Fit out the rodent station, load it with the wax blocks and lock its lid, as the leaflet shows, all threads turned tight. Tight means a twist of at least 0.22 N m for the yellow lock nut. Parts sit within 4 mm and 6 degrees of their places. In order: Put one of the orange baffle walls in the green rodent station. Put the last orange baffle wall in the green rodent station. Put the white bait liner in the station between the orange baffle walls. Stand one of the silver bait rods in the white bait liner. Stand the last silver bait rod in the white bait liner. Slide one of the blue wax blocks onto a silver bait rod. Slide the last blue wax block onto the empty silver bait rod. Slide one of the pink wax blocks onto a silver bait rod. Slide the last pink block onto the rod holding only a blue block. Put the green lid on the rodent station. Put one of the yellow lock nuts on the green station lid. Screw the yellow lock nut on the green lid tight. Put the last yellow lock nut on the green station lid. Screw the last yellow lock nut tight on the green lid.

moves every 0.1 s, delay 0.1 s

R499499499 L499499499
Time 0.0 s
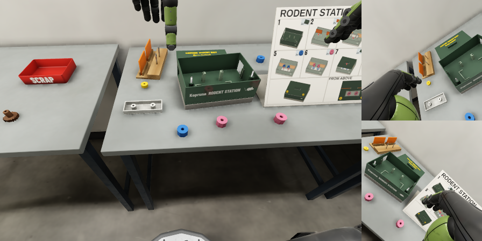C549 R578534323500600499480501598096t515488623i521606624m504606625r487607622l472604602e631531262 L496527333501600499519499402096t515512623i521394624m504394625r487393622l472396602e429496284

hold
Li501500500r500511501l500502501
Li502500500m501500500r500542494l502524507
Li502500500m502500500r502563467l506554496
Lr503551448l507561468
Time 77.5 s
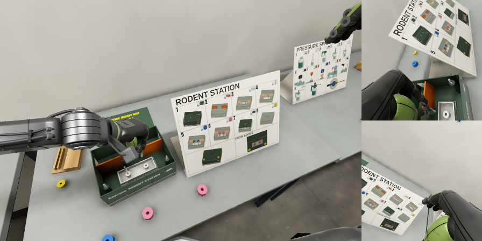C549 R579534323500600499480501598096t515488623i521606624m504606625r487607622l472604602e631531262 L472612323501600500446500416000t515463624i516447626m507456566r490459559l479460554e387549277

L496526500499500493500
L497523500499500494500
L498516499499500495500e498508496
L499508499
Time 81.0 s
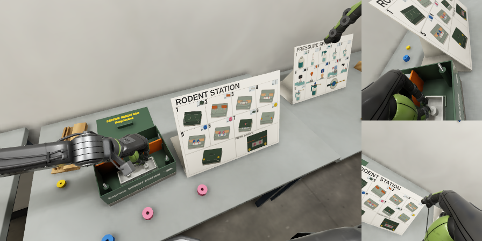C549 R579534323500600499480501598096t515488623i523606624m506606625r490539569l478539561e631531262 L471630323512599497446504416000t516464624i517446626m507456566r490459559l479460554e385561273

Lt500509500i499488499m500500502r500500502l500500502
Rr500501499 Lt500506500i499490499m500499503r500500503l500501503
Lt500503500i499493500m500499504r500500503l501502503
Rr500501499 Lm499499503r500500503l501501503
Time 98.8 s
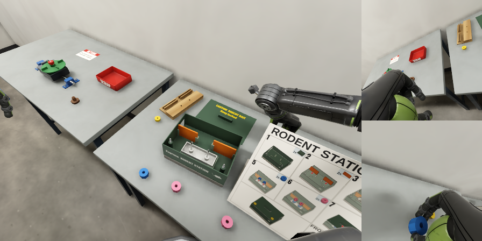C549 R593631353507598480594500535026t515526624i524567626m506567625r490541557l478541551e614556299 L401569316500600500485500401011t515471624i515435626m506456574r490460566l479461559e368541225

R454471515500470500500m500494498r499501499
R453473506500470500500t501514497r500501499
R452475499500470500500
R452479491500470500500i499492498
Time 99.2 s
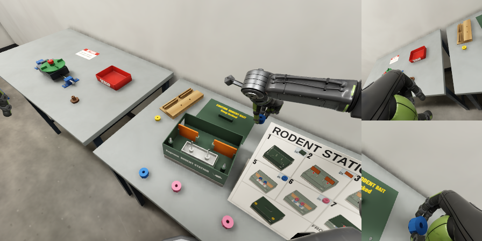C549 R574617360515598485570500572026t516526624i524567626m506567625r490542556l478542551e610550304 L402568316500600500485500401011t515471624i515435626m506456574r490460566l479461559e369541225

R452482484500471500500e494490506
R453487477500471500500
R453492472500471500500
R454500467500471501500
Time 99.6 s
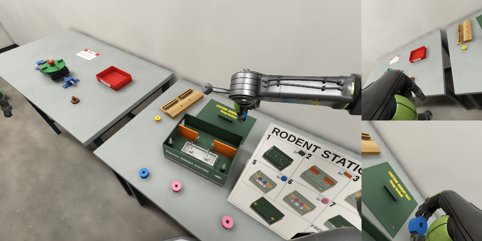C549 R553611354520598493532500595026t516526624i524567626m506567625r490543556l478542551e607548307 L402569316500600500485500401011t515471624i515435626m506456574r490460566l479461559e369541225

R457507463500472501500
R461516462500474500500e490506509
R467521464500477500500
R477521472499482500500
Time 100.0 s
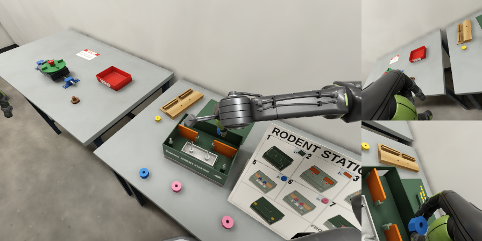C549 R535613340521598502491500600026t516526624i524567626m506567625r490543556l478542551e603550311 L402569316500600500485500401011t515471624i515435626m506456574r490460566l479461559e369541225

R487518482499489500500
R495510491500495501500
hold
hold
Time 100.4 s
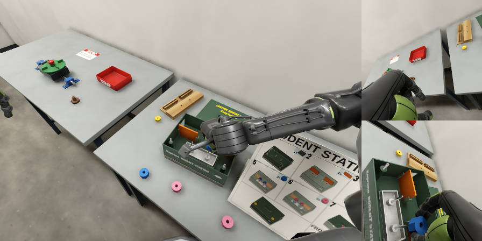C549 R527621331520598506473500596026t516526624i524567626m506567625r490543556l478542551e600554312 L402569316500600500485500401011t515471624i515435626m506456574r490460566l479461559e369541225

hold
R501499500500500500500
R500501499
R498505497499500501500
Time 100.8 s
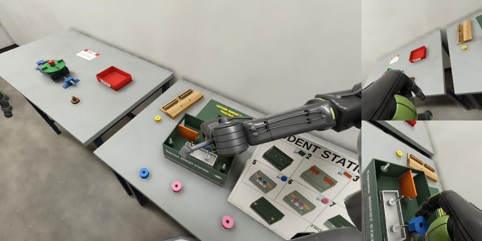C549 R527621331520598506473500596026t516526624i524567626m506567625r490543556l478542551e600554312 L402569316500600500485500401011t515471624i515435626m506456574r490460566l479461559e369541225

R498509497
R499510498
R501507499
R501503499
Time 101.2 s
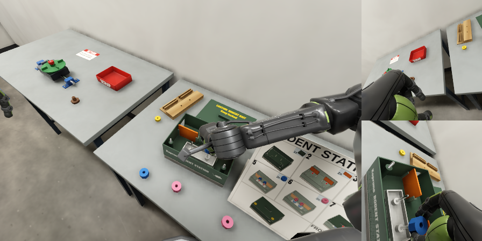C549 R526625331519598505473501596026t516526624i524567626m506567625r490543556l478542551e599557313 L402569316500600500485500401011t515471624i515435626m506456574r490460566l479461559e369541225

hold
hold
hold
R502506499
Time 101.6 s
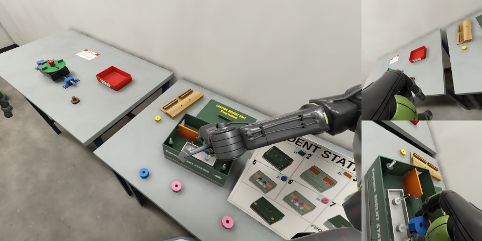C549 R526625331519598505473501596026t516526624i524567626m506567625r490543556l478542551e599557313 L402569316500600500485500401011t515471624i515435626m506456574r490460566l479461559e369541225

R502513499
R502518500e497509500
R501520500e496508501
R501518499
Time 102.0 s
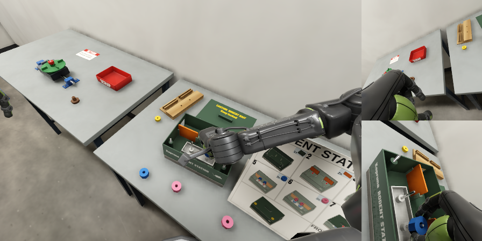C549 R527631331519598504473501596026t516526624i524567626m506567625r490543556l478542551e598559312 L402569316500600500485500401011t515471624i515435626m506456574r490460566l479461559e369541225

R501513499
R501507499501500500500
hold
hold
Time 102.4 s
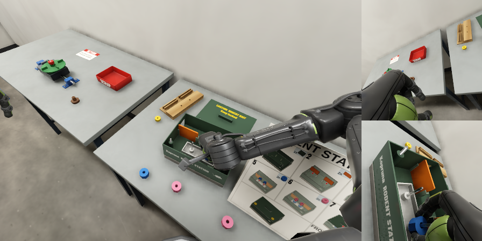C549 R527636331519598505473500596026t515526624i524567625m506567625r490543556l478542551e597563312 L402569316500600500485500401011t515471624i515435626m506456574r490460566l479461559e369541225

hold
hold
R502500500
hold
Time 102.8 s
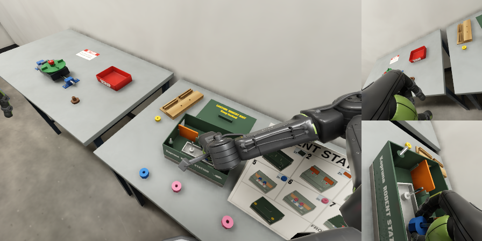C549 R527636331519598505473500596026t515526624i524567625m506567625r490543556l478542551e597563312 L402569316500600500485500401011t515471624i515435626m506456574r490460566l479461559e369541225

hold
hold
R501499499
R501498499
R500498499
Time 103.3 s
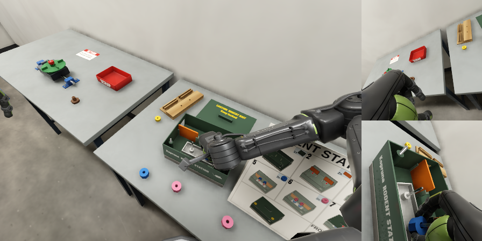C549 R527636331519598505473500596026t515526624i524567625m506567625r490543556l478542551e598563312 L402569316500600500485500401011t515471624i515435626m506456574r490460566l479461559e369541225

hold
R499500499
R500501499
hold
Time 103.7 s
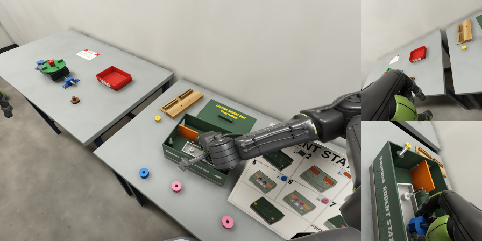C549 R526636331519598505473500596026t515526624i524567625m506567625r490543556l478542551e597563313 L402569316500600500485500401011t515471624i515435626m506456574r490460566l479461559e369541225

hold
Rt501507498i500496499m500497499
R501500499t500499500i500499500m500499500
Rt500498500i500502500m500502500
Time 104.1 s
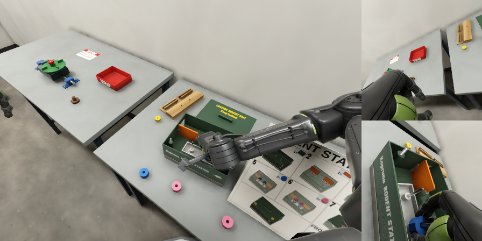C549 R526636331519598505473500596026t515526624i524567625m506567625r490543556l478542551e597563313 L402569316500600500485500401011t515471624i515435626m506456574r490460566l479461559e369541225

Rt500496500i500505500m500504500
Rt500495500i500507500m500507500r500499502l500499501
Rr500498506l501497503
Rt500498500r500498506l500499504
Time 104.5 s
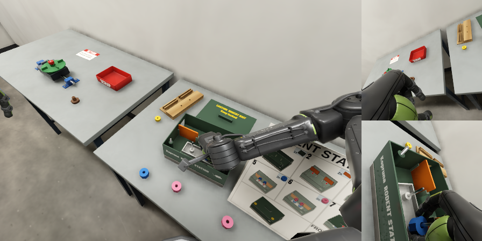C549 R526637330519598505473500596035t515521624i524572626m506571625r490542556l478542551e597563313 L402569316500600500485500401011t515471624i515435626m506456574r490460566l479461559e369541225

Ri499500500r500498504l501498504
Rr500500504l501499505
hold
Rr500501503
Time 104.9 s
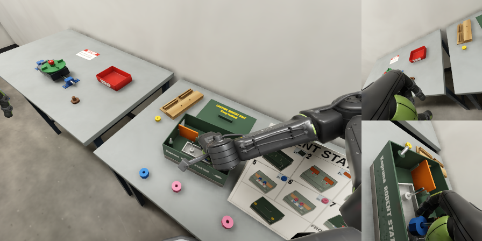C549 R526637330519598505473500596040t515519624i523574626m506574625r490540563l479539556e597563313 L402569316500600500485500401011t515471624i515435626m506456574r490460566l479461559e369541225

Rr500500502l500500501
R501497499l500500501
R501494499
R501488499
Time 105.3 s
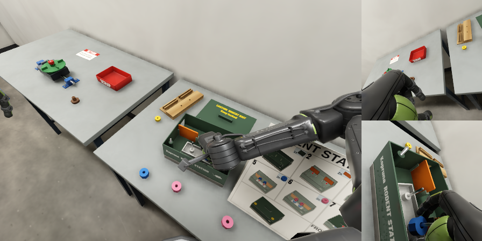C549 R526636330519598505473500596040t515519624i523574626m506574625r490540566l479539559e597563313 L402569316500600500485500401011t515471624i515435626m506456574r490460566l479461559e369541225

R501481499
R500473499e502484502
R500465499
R495464499
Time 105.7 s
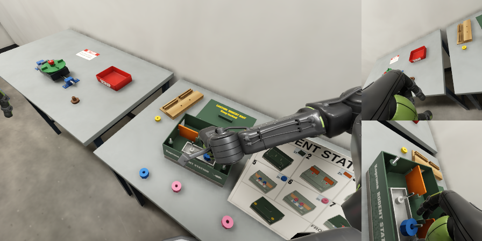C549 R526627330519598505473500596040t515519624i523574626m506574625r490540566l479539559e598559313 L402569316500600500485500401011t515471624i515435626m506456574r490460566l479461559e369541225

R486468498
R474473497499502501500
R462476497499506503500e458490522
R454480497499509504500
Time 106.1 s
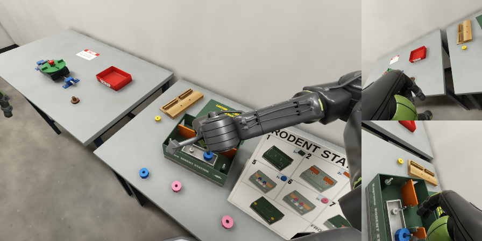C549 R518614330518598504475500597040t515519624i523574626m506574625r490540566l479539559e593553316 L402569316500600500485500401011t515471624i515435626m506456574r490460566l479461559e368541225

R450483496500510504500
R449490495500510504500
R450498494500511505500e442505510
R452508491500511505500e441501505
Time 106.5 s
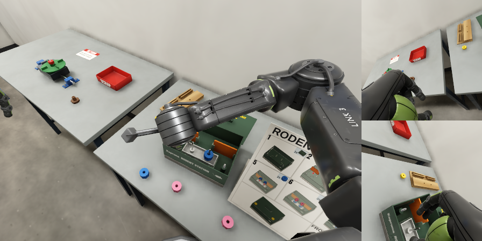C549 R497609328513599501490500599040t515519624i523574626m506574625r490540566l479539559e570552325 L402569316500600500485500401011t515471624i515435626m506456574r490460566l479461559e369541225

R455516489500511505500e443504500
R459525487500511505500
R465532485501511505500
R473538487501511505500
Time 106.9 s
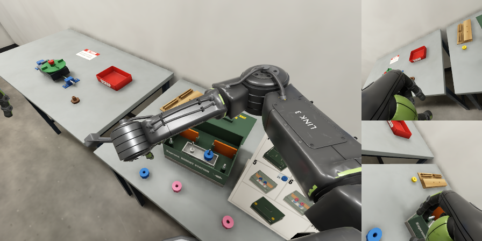C549 R477617323506600499507501600040t515519624i523574626m506574625r490540566l479539559e547556325 L402569316500600500485500401011t515471624i515435626m506456574r490460566l479461559e369541225

R482542490501509505500
R491539494501507504500e485525490
R497529497501505502500
R500517499
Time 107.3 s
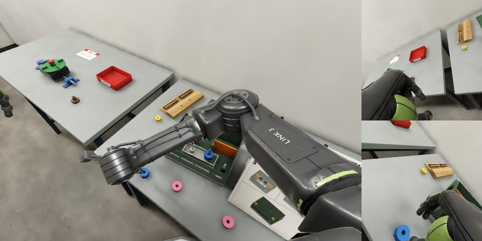C549 R470634320501600500520500598040t515519624i523574626m506574625r490540566l479539559e536569321 L402569316500600500485500401011t515471624i515435626m506456574r490460566l479461559e369541225

R501507499500501501500
hold
hold
R501498499
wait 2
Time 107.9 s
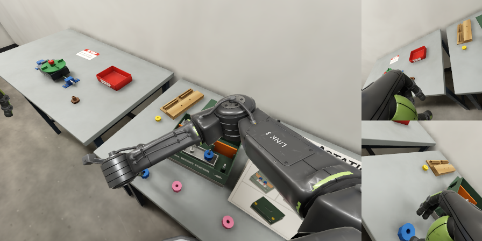C549 R470637319500600500521500598040t515519624i523574626m506574625r490540566l479539559e535571320 L402569316500600500485500401011t515471624i515435626m506456574r490460566l479461559e369541225

R501498499
hold
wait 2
R500505497t500496500i500504500m500504500
R499512495e497513494
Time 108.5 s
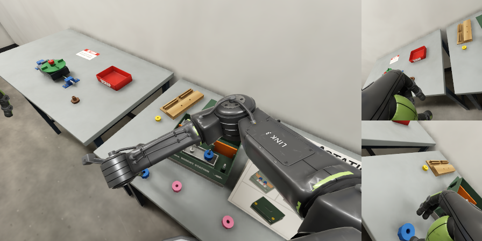C549 R470637319500600500521500598040t515519624i523574626m506574625r490540566l479539559e535571320 L402569316500600500485500401011t515471624i515435626m506456574r490460566l479461559e369541225

R499519496e499521491
R500522497e499520491
R501519498e499516493
R501514499e500513494
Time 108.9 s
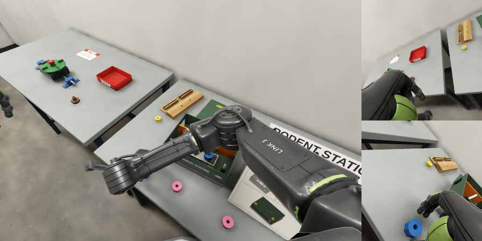C549 R469645318500600500521500598047t515516624i523578626m506578625r490540566l479539559e535578317 L402569316500600500485500401011t515471624i515435626m506456574r490460566l479461559e369541225

Re500508496
R501501500
hold
hold
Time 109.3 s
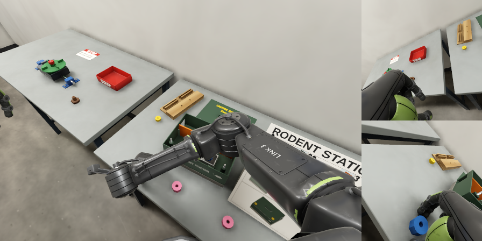C549 R469649318500600500521500598047t515516624i523578626m506578625r490540566l479539559e535582315 L402569316500600500485500401011t515471624i515435626m506456574r490460566l479461559e369541225

Rt500506500i500495500m500495500
hold
Rt500506500i500495500m500495500
Rt500504500i500494500m500495500
Rt500504500i500495500m500495500
